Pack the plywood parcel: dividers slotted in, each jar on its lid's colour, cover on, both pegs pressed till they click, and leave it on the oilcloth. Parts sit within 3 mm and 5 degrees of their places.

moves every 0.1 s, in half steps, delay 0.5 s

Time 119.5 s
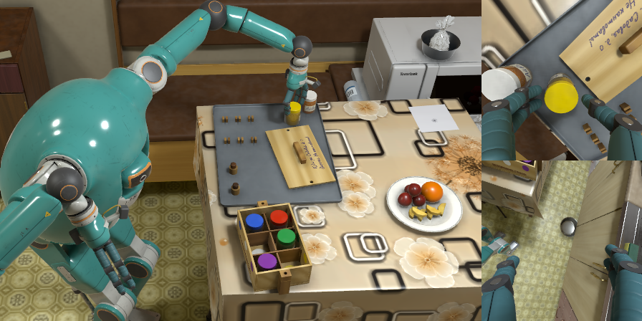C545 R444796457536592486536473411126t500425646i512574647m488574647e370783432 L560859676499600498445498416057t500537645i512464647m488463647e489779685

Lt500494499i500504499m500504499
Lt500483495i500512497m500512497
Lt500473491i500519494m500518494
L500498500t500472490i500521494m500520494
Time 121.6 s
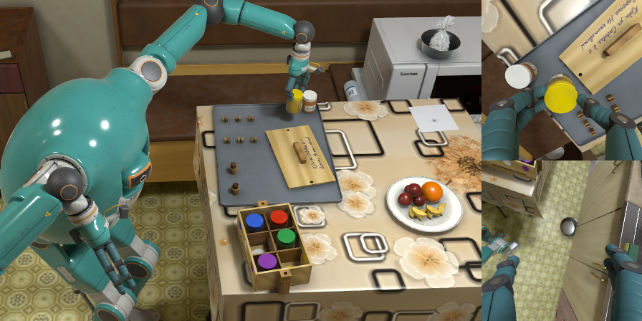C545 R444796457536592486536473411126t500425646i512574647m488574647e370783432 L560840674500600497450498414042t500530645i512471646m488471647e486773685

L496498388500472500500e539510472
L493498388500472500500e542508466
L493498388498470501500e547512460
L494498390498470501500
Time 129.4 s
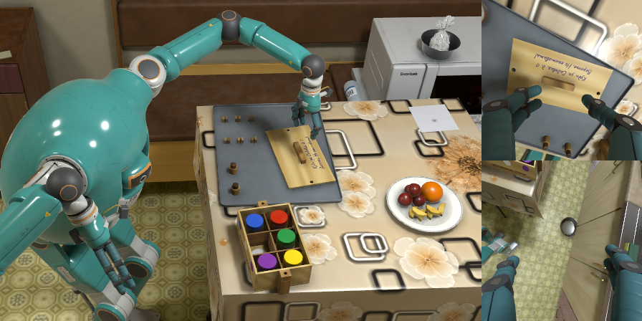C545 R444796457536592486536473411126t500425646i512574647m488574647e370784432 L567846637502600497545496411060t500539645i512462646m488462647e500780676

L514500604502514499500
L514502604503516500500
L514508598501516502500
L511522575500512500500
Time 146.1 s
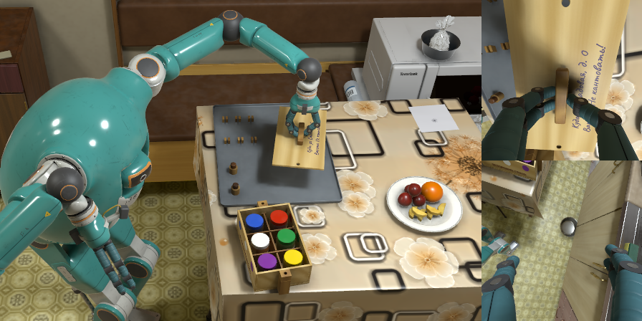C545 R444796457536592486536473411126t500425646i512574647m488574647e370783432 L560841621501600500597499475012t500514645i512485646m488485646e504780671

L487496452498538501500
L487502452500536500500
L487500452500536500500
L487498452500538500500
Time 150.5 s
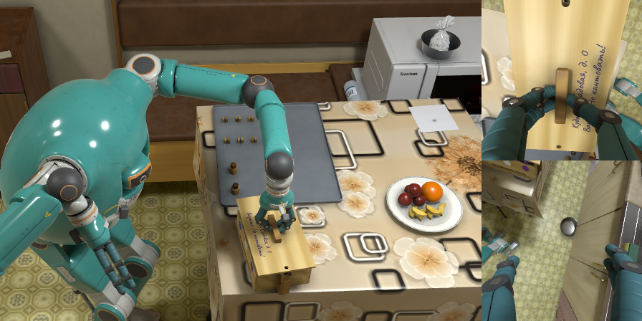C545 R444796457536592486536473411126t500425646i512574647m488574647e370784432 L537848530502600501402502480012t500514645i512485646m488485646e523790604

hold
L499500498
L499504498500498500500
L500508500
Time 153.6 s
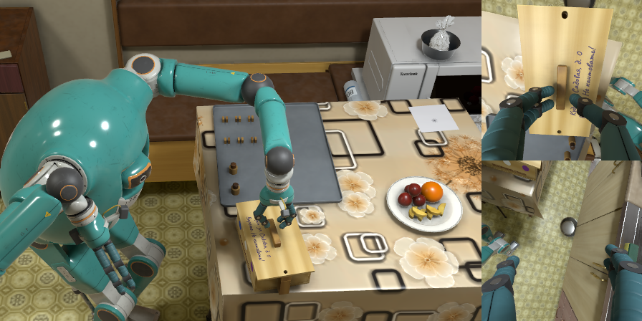C545 R444796457536592486536473411126t500425646i512574647m488574647e370784432 L536841530502600501402502480022t500520646i512481647m488481647e523787604

B501483498
B502477498
B502476498
B502482499
B501491499
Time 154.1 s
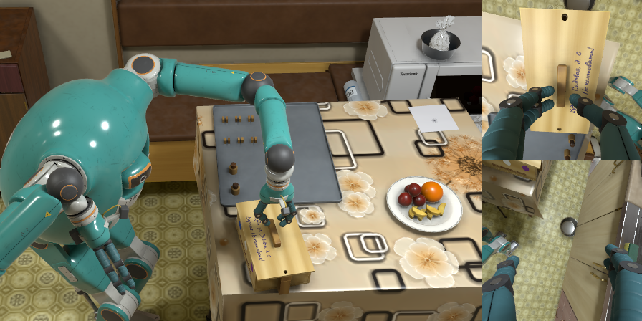C545 R444796456536592486536472411126t500425646i512574647m488574647e370784430 L536841529502600501402502480022t500520646i512481647m488481647e523787602

hold
hold
hold
hold
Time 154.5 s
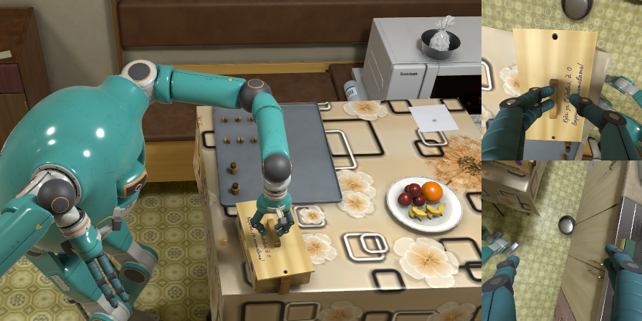C545 R440797445536592486535473411126t500425646i512574647m488574647e367784421 L533841518502600501402502480022t500520646i512481647m488481647e521787592

hold
hold
L495502522500492500500
L488506546500484500500
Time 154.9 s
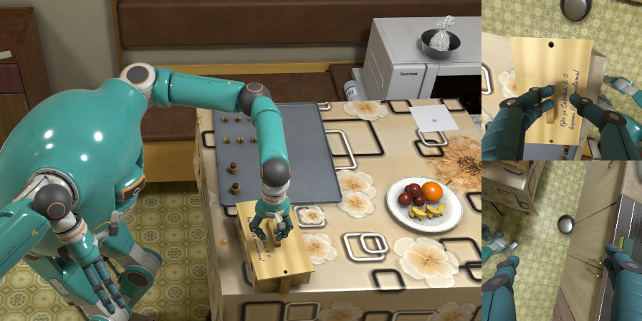C545 R440796445536592486535473411126t500425646i512574647m488574647e366784421 L533841518502600501402502480022t500520646i512481647m488481647e521787591

L482510571500476500500
L476514588500470500500
L473514598500466500500
L474514600500466500500
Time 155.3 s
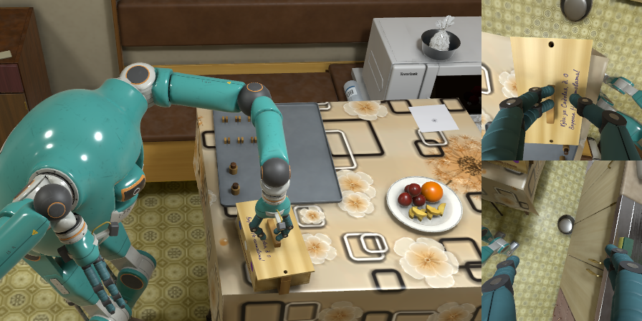C545 R440796445536592486535473411126t500425646i512574647m488574647e366784421 L533841518502600501402502480022t500520646i512481647m488481647e521787593

L474514600500466500500
L473514598501464502500
L473514598501464502500
L474514600500466500500
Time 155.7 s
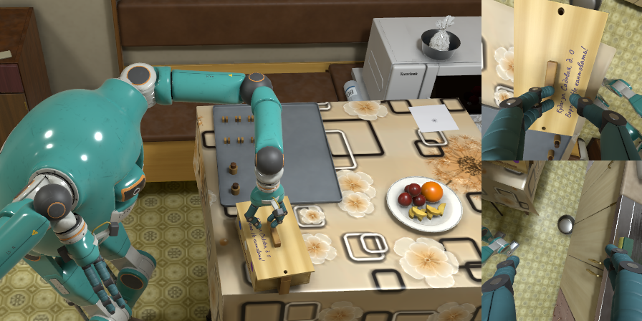C545 R440796445536592486535473411126t500425646i512574647m488574647e366784421 L529843535502600501408503461022t500520646i512481647m488481647e522788612

L474514600500466500500
L474514600501466502500
L474516600501466502500e440470588
L473514598500466500500
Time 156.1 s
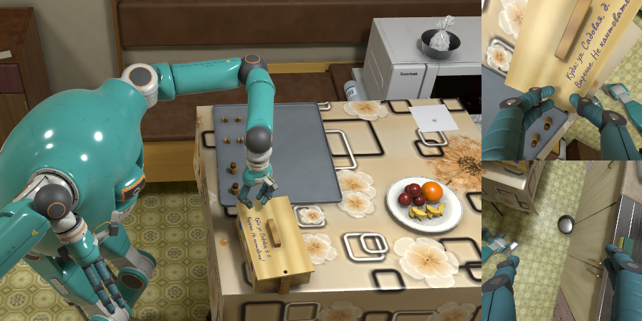C545 R440796445536592486535473411126t500425646i512574647m488574647e366784421 L523846557502600501422502437022t500520646i512481647m488481647e517788634

L473514598502466499500
L475514597503466500500
L477514587501464502500
L482518573500466500500
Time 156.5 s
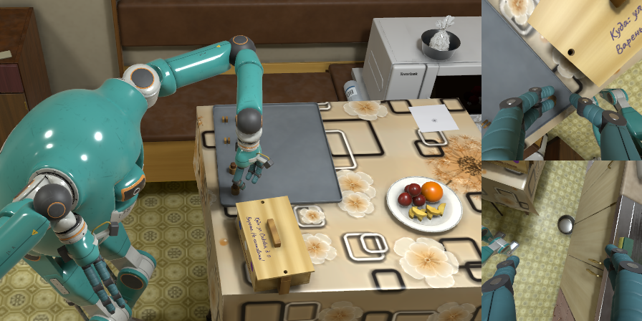C545 R440796445536592486535473411126t500425646i512574647m488574647e366784421 L516850582502600501444502417022t500520646i512481647m488481647e506783655

L487528554500474500500
L490538536500482500500
L495536517
L499528506
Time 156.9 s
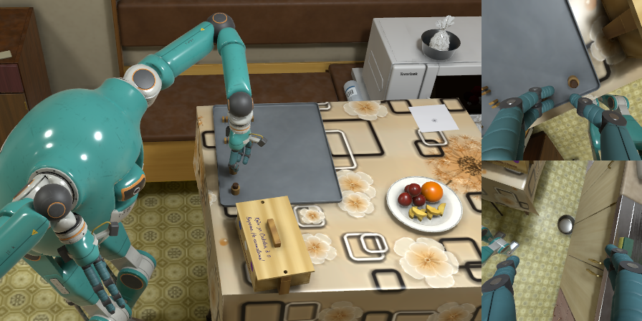C545 R440796445536592486535473411126t500425646i512574647m488574647e366784421 L511853603502600502468503405022t500520646i512481647m488481647e489775671

L500516500
hold
hold
L502510499
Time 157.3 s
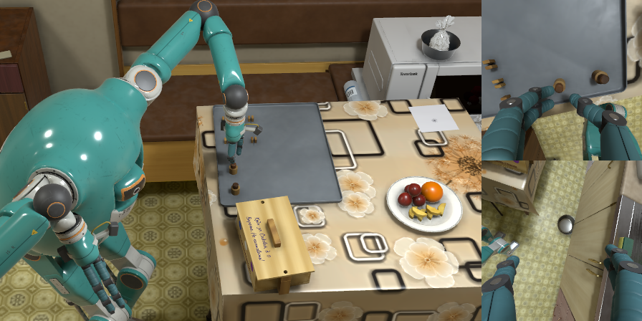C545 R440796445536592486535473411126t500425646i512574647m488574647e366784421 L509859612501600502482503402022t500520646i512481647m488481647e482773675

L502522499
L502526499
L500522500
L500512500
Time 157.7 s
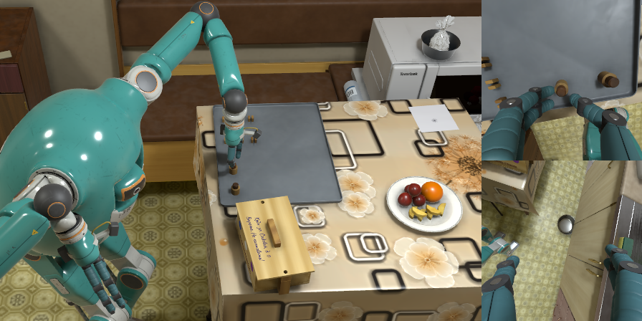C545 R440796445536592486535473411126t500425646i512574647m488574647e366783421 L509862612501600502482503402022t500520646i512481647m488481647e483774674

hold
hold
Lt500495500i500505500m500505500
Li500506500
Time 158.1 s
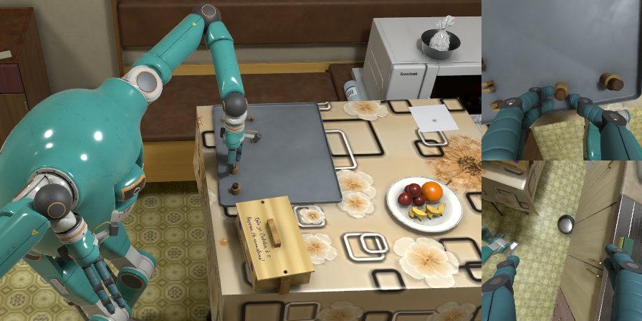C545 R440796445536592486535473411126t500425646i512574647m488574647e366783421 L509867612502600502481503402022t500520646i512481647m488481647e485776674

Lt500495500i500506500m500506500
Lt500495500i500506500m500506500
Lt500495500i500506500m500506500
Lt500499499i500502499m500501499
Lt500490495i500508496m500508496
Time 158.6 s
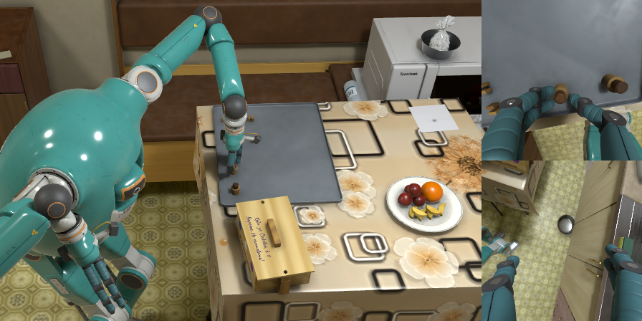C545 R440796445536592486535473411126t500425646i512574647m488574647e366783421 L509868612502600502482503402018t500518646i512483647m488483647e485777674

Lt500480490i500515493m500515493
L500498500t500474485i500520490m500520490
L500486500t500475487m500519491
L500472500m500520491
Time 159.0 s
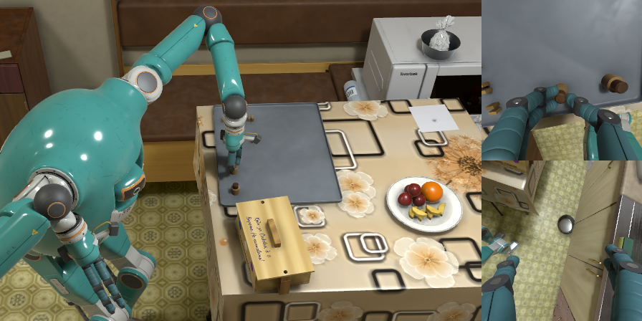C545 R440796445536592486535473411126t500425646i512574647m488574647e366783421 L509867612502600502482503402010t500515646i512488648m488488647e485777674

L500470500
L500476500t500477488
L500486500501500502500
hold
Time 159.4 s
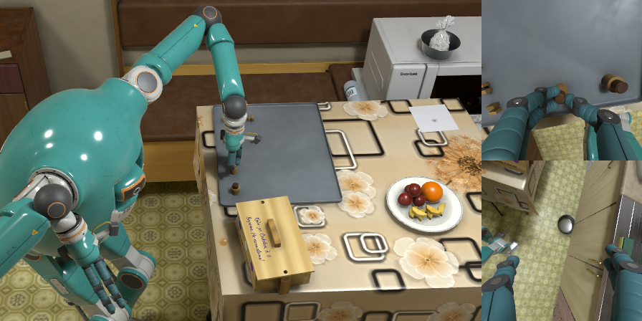C545 R440796445536592486535473411126t500425646i512574647m488574647e366783421 L509866612502600502481503402006t500512644i512489646m488489646e485776674

hold
hold
L500480500
L500454497
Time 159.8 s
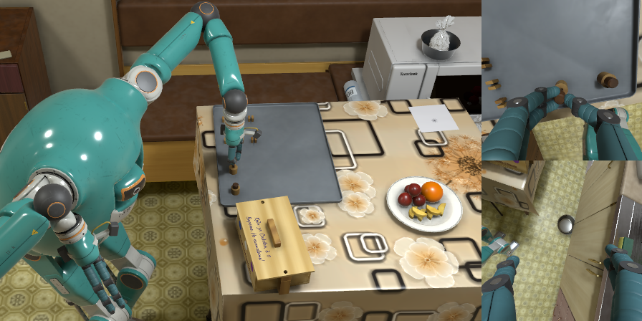C545 R440796445536592486535473411126t500425646i512574647m488574647e366783421 L509861612502600503482503402006t500511644i512489646m488489646e483774674

L506430488
L512416473
L520424451503500500500
L529442431e572524456
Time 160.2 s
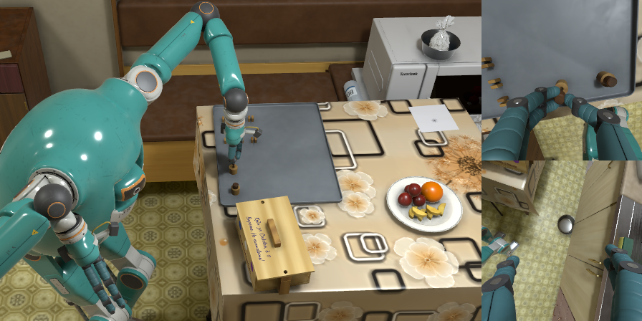C545 R440796445536592486535473411126t500425646i512574647m488574647e366783421 L509861612501600503482503402006t500512644i512489646m488489646e483773674

L537466415503500500500e590528436
L539484408e593532421
L539496405
L539502405502500499500
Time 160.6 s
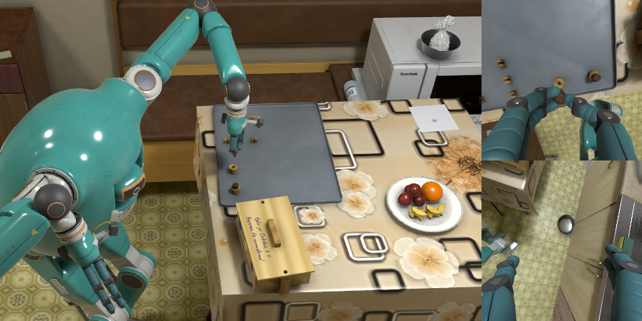C545 R440796445536592486535473411126t500425646i512574647m488574647e366783421 L511843606502600504482504402006t500512644i512489646m488489646e485771672

L539502405
L538502406502500499500
L537510415502500499500
L531520427
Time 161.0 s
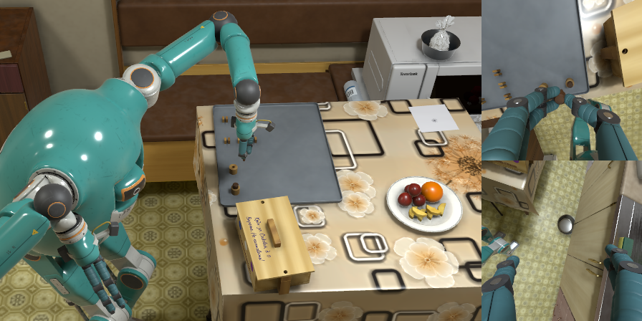C545 R440796445536592486535473411126t500425646i512574647m488574647e366784421 L518838588501600505482505402006t500512644i512489646m488489646e504778656

L518526458502500499500
L506526488
L500524500
L498518501
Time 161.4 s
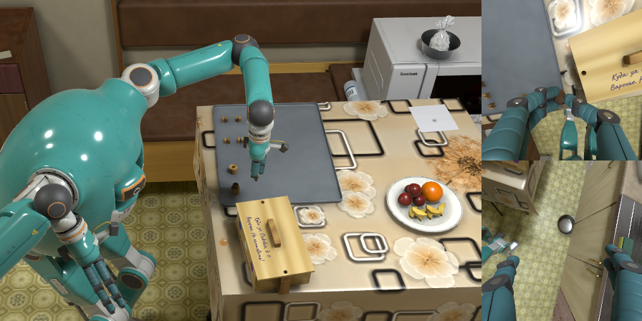C545 R440796445536592486535473411126t500425646i512574647m488574647e366784421 L527838568501600507482507402006t500512644i512489646m488489646e517784636

hold
L500502500
hold
hold
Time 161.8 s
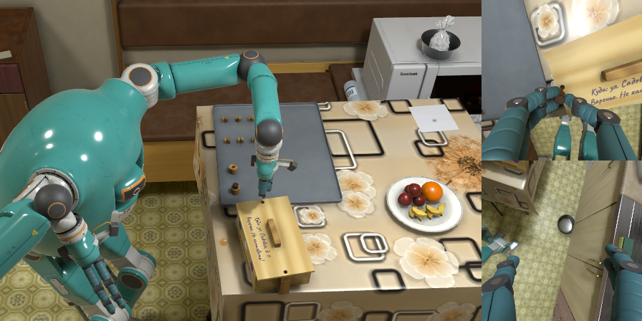C545 R440796445536592486535473411126t500425646i512574647m488574647e366784421 L530844560501600508482508402006t500512644i512489646m488489646e519787629

L501504502
L501510502498498501500
L500516500
L500518500500500500500
L500520500
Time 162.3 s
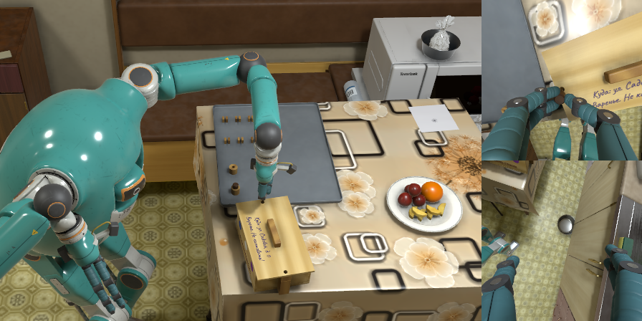C545 R440796445536592486535473411126t500425646i512574647m488574647e366784421 L530846560502600508482508402006t500512644i512489646m488489646e519788630

L500522500
L498526501
L501524502
hold
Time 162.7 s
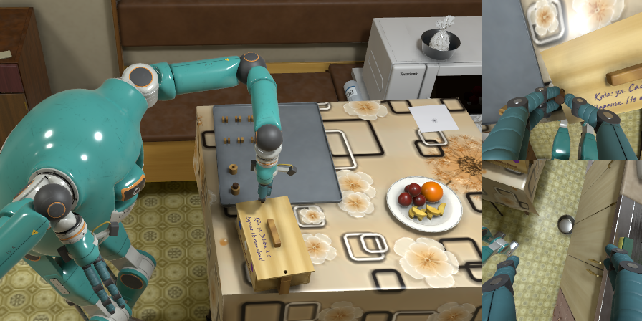C545 R440796445536592486535473411126t500425646i512574647m488574647e366784421 L530849560501600507482507402005t500511644i512489646m488489646e519790630

L500518503
hold
hold
L501514502
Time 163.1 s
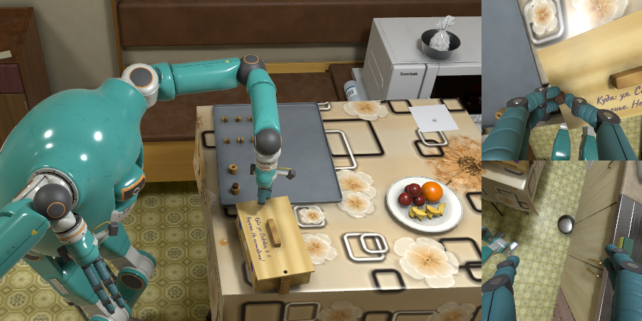C545 R440796445536592486535473411126t500425646i512574647m488574647e366784421 L530851560502600507482507402005t500511644i512490646m488489646e519791630

L501514502
hold
hold
L501506502
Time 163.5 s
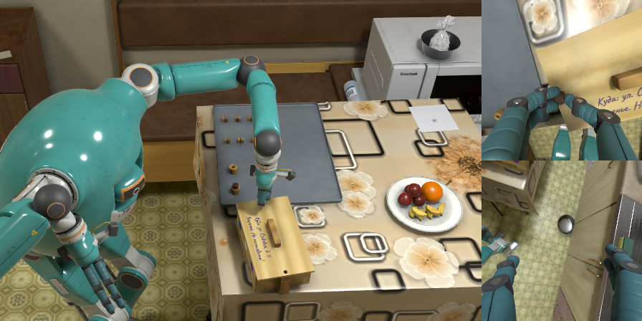C545 R440796445536592486535473411126t500425646i512574647m488574647e366784421 L530852560501600507482507402005t500511644i512490646m488489646e519792630

L501498502
hold
L500498500
hold
hold
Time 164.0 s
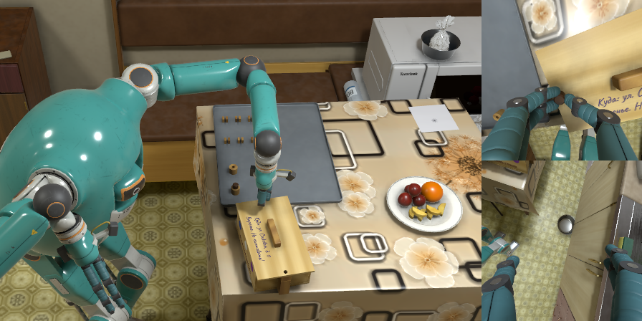C545 R440796445536592486535473411126t500425646i512574647m488574647e366784421 L530853560501600507482507402005t500511644i512490646m488489646e519792630

Lt500488494i500510496m500510496
Lt500501500i500501500m500501500
Lt500501500i500499500m500499500
Lt500502500i500497500m500497500
L500500500t500502500
hold
Li500499499
Lt500499499
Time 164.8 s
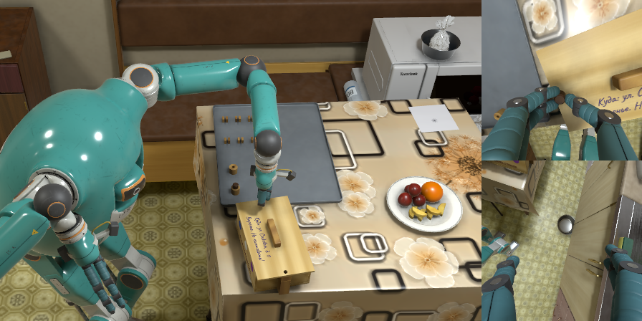C545 R440796445536592486535473411126t500425646i512574647m488574647e366784421 L530852560501600507482507402009t500514645i512488647m488487647e519791630

Lt500499500
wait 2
L500480500
L497460505500498500500t500503500i500497501m500496500e498472507
L483458526500490500500t500504500i500496501
L467466549498482501500t500504500
L455482569497480500500t500503500m500498500
L448496579497480500500i500498500
